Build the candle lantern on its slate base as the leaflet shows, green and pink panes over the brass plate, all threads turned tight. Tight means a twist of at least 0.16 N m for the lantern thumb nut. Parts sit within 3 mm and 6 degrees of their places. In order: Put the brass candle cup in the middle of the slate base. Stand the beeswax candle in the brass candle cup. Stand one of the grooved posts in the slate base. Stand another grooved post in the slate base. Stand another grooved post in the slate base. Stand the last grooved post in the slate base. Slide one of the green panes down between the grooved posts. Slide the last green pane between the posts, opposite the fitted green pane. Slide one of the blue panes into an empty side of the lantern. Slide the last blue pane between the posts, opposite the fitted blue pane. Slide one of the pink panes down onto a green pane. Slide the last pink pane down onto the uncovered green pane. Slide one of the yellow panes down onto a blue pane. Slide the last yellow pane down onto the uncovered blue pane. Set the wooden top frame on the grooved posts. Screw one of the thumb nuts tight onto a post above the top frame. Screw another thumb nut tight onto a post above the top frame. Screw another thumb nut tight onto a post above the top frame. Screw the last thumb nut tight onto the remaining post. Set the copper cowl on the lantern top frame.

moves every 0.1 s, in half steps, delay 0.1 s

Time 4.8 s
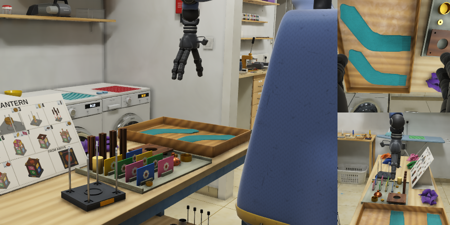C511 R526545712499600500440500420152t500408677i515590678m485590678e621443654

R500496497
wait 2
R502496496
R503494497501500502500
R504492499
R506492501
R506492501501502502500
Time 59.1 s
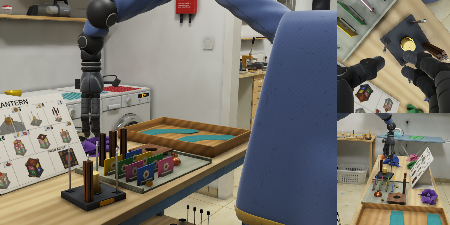C511 R444575567501600498505498400029t500473676i515525678m485525678e533449621

R497508608503496500500e528506531
R496506606e527508530
R497506605503498500500e524510530
R496506606503496500500e520512528
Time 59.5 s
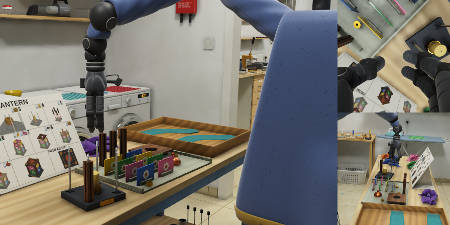C511 R443577590501600498507498400029t500473676i515525678m485525678e540450628

R497508605e517514525
R497512605501498502500e514520527
R497518598501498502500e511542540
R497524585504496502500e504550540
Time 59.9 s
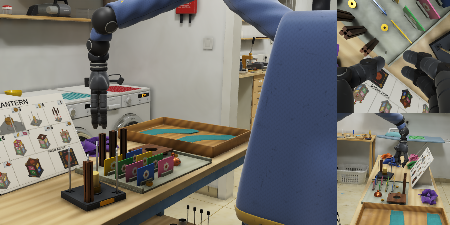C511 R443579613501600499509499400029t500473676i515525678m485525678e545453634

R498530561e499542527
R498528532e493526511
R499516508
hold
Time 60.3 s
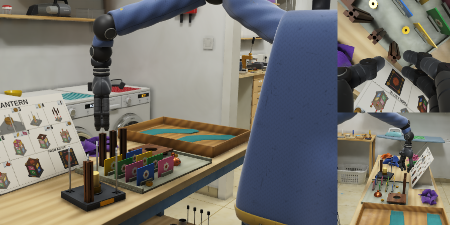C511 R442585627500600500511500401029t500473676i515525678m485525678e546460640

hold
hold
R500516500500498500500
R500532500e489540519
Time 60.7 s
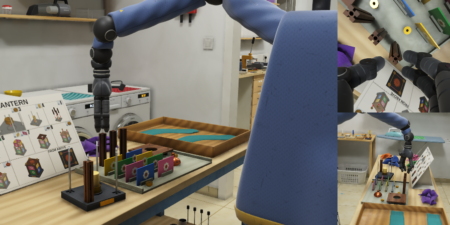C511 R442586628500600500511500401029t500473676i515525678m485525678e546460640

R499540498500498500500e491556528
R499534498500498500500e492548522
R502522496
hold
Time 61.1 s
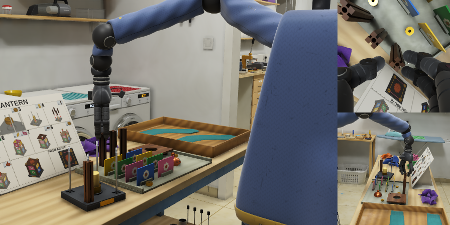C511 R442594628500600500512500401029t500473676i515525678m485525678e544468644

R501496494
hold
Rt500504500i500496500m500496500
Rt500505500i500495500m500495500
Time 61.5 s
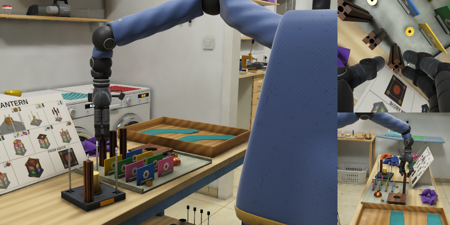C511 R442594628500600500513500401029t500473676i515525678m485525678e544469644

Ri500495500m500495500
Rt500505500i500495500m500495500
Rt500505500i500495500m500495500
Rt500505500i500495500m500495500
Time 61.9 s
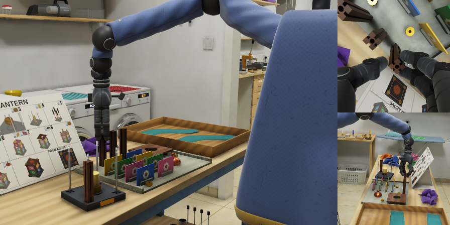C511 R442595628500600500513500401019t500478676i515520678m485520678e544469644

Rt500499500i500499500m500499500
Rt500504498i500497498m500497498
Rt500509496i500494497m500494497
Rt500513495i500491497m500492497
R500494497
